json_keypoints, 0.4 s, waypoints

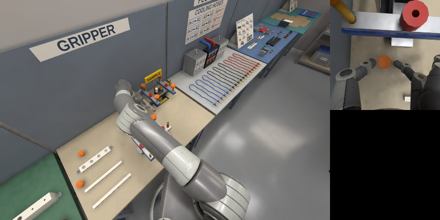R 644 465 890, 30 -23 -93, -60 -80 0, 48, tips 0 -37 176, 30 125 157, 0 35 178, -30 125 157. Base. Camera 13 169 1725, 59 10 -80, 17 -99 0
{"arm": {"points": [608.3, 492.5, 1001.0, 664.6, 492.3, 889.7, 623.5, 437.7, 890.0], "thumb": [0.0, -36.8, 175.7], "index": [30.3, 124.9, 156.8], "middle": [0.0, 34.8, 178.2], "ring": [-30.3, 125.0, 156.6]}, "base": [0.0, 0.0, 0.000]}

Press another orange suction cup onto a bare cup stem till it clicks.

{"arm": {"points": [610.9, 489.6, 991.5, 667.5, 489.8, 880.3, 626.3, 435.1, 880.4], "thumb": [0.0, -37.7, 175.6], "index": [30.3, 124.9, 156.7], "middle": [0.0, 34.9, 177.5], "ring": [-30.3, 125.1, 156.4]}}
